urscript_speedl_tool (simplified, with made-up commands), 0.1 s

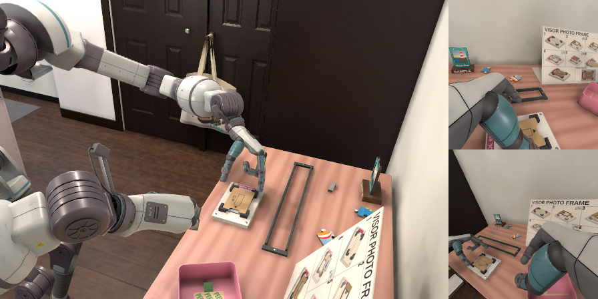R -73 533 577, 6 74 67, 100 1 -10, 10, tips 21 36 153, 23 79 155, 9 54 92. L 86 682 900, -22 79 -57, -94 0 35, 65, tips 21 -1 155, 21 -117 156, 9 -54 93. Base. Camera 776, 2 54 84, 100 -4 0

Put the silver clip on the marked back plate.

right: speedl(in_tool([0.000, 0.000, 0.000, 0.00, 0.00, 0.00]), a=5)
right: rq_move(233)
right: set_thumb([0.000, 0.000, 0.000])
right: set_index([0.000, 0.000, 0.000])
right: set_middle([0.000, 0.000, 0.000])
left: speedl(in_tool([0.000, 0.000, 0.000, 0.00, 0.00, 0.00]), a=5)
left: rq_move(75)
left: set_thumb([0.000, 0.011, -0.003])
left: set_index([0.000, -0.018, -0.003])
left: set_middle([0.000, 0.000, 0.000])
set_base([0.000, 0.000, 0.00])
